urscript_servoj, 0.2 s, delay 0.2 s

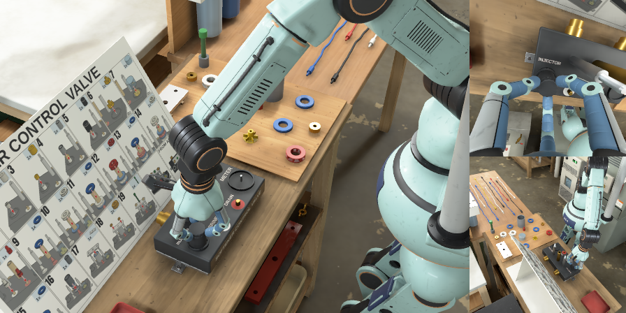R joints -49 37 97 -15 43 168, 358 382 97, 8 -8 -99, -29 -95 5, 29, tips 0 -22 146, 20 12 147, -20 11 146. Torso joints 309. Base. Camera -49 1047 1067, 31 -63 -71, -89 -45 1
servoj([-0.8609, 0.6458, 1.6997, -0.2700, 0.7572, 2.9237])
rq_move(202)
set_thumb([0.000, -0.022, 0.146])
set_index([0.020, 0.012, 0.147])
set_middle([-0.020, 0.011, 0.146])
set_torso([0.309])
set_base([0.000, 0.000, 0.0000])

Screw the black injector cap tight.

servoj([-0.8600, 0.6465, 1.6981, -0.2696, 0.7606, 2.5297])
rq_move(191)
set_thumb([0.000, -0.025, 0.146])
set_index([0.022, 0.014, 0.147])
set_middle([-0.022, 0.013, 0.146])
set_base([0.000, 0.000, 0.0001])
